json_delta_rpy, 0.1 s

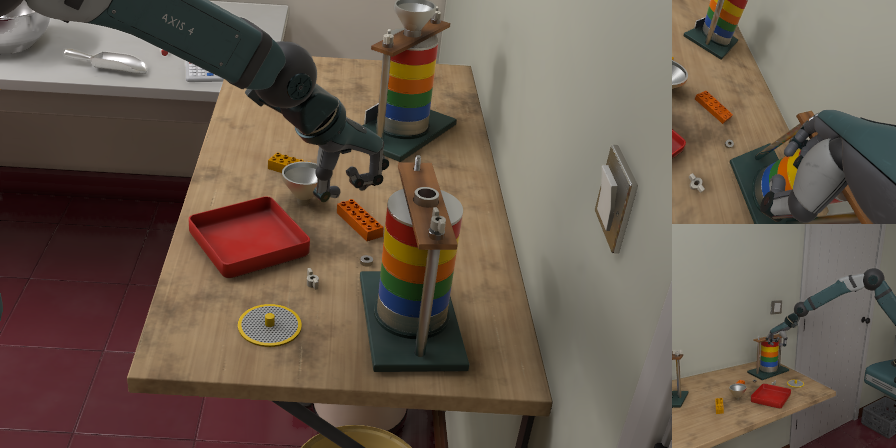R 514 441 186, 0 0 -100, 74 68 0, 17, tips 17 24 106, 17 69 107, 6 43 75. Base. Camera 654 -562 815, -13 82 -55, 98 19 5

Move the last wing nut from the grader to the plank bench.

{"arm": {"position": {"x": 14.5, "y": -12.0, "z": 12.8}, "rotation": {"roll": 0.1, "pitch": -0.1, "yaw": -1.8}}}
